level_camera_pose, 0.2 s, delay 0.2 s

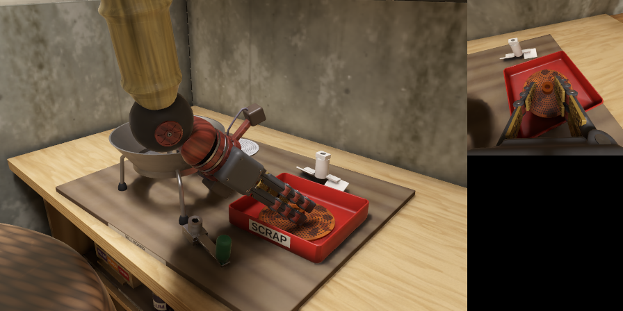R 88 354 601, 67 66 35, 47 0 -88, 44. Camera 405, -1 40 91, 100 2 0
R522588400567566535547500412044

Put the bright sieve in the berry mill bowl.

R514575401566566536548500412044
